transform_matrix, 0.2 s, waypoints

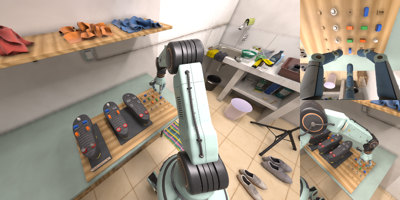R 490 -276 130, 0 1 -100, 87 -50 0, 42, tips 0 -29 146, 25 15 147, -26 15 146. Base. Camera 35 163 714, 53 -40 -75, -60 -80 0
matrix: 0.498 0.867 0.000 0.490 0.867 -0.498 0.009 -0.276 0.008 -0.005 -1.000 0.130; gripper: 0.042; thumb: 0.000 -0.029 0.146; index: 0.025 0.015 0.147; middle: -0.026 0.015 0.146
base: 0.000 0.000 0.000

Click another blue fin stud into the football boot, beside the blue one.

matrix: 0.492 0.871 0.000 0.489 0.871 -0.492 0.021 -0.311 0.018 -0.010 -1.000 0.062; index: 0.025 0.015 0.146; middle: -0.025 0.014 0.146
base: 0.000 0.000 0.001
